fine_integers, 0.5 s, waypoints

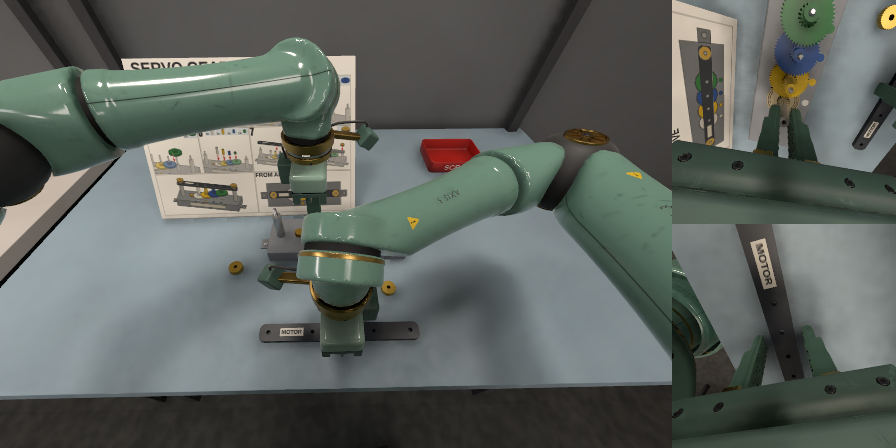R 347 -35 14, -1 0 -100, 99 -12 -1, 41. L 526 -17 91, -1 0 -100, -99 12 1, 11. Base. Head -8 49. Camera 216 -11 415, 65 -9 -75, -14 -99 0
34657,-3528,1384,-23469,-20837,68,4147,52559,-1678,9078,20835,-23432,-64,1071,0,0,0,-1389,8538

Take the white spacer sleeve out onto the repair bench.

35610,-3929,9730,-23556,-20730,76,2647,52943,1672,14549,20854,-23421,-80,0,2,23,1,-1384,8535
